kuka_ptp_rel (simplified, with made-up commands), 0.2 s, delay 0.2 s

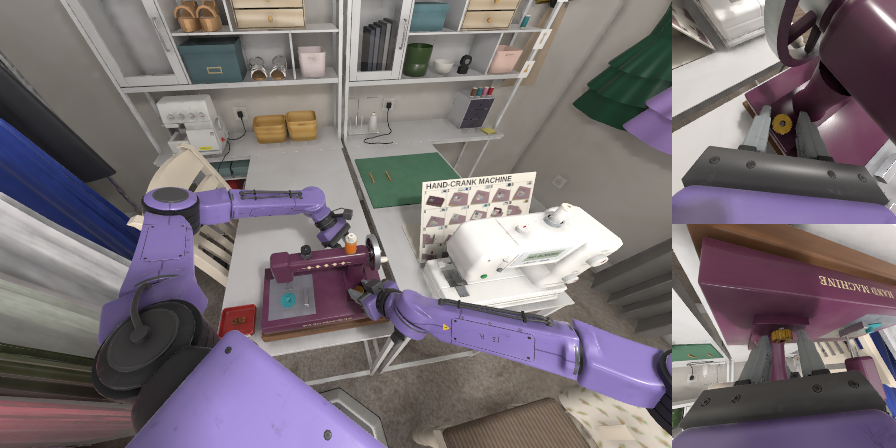R joints 89 18 65 112 27 38 -131, 403 137 125, 28 67 -69, -93 38 -1, 37. L joints 85 64 73 94 -28 -66 112, 493 215 126, -5 -69 -72, -100 7 1, 37. Torso joints 765. Base. Camera 117 41 720, 58 35 -74, 52 -85 0

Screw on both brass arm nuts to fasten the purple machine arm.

R: PTP_REL {A1 -4.28, A2 -3.94, A3 3.20, A4 2.81, A5 -17.02, A6 24.07, A7 12.94}
R: GRIP(0.3)
L: PTP_REL {A1 -0.10, A2 -8.14, A3 0.61, A4 -10.66, A5 8.35, A6 -17.90, A7 -7.69}
L: GRIP(0.0)
SET_base({forward 0.0, left 0.0, turn_left -0.04})
